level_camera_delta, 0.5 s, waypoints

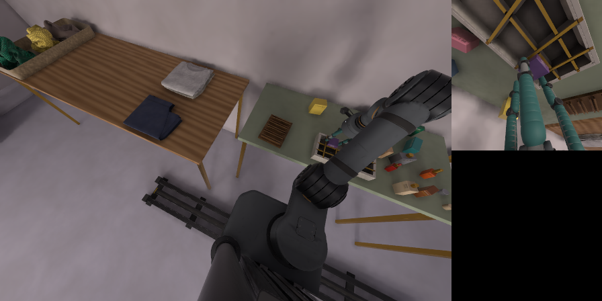R 589 691 432, 11 97 22, -41 25 -88, 58. Base. Camera 753, 0 89 46, 100 0 0

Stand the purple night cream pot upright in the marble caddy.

R500500500500500500515 B500500500
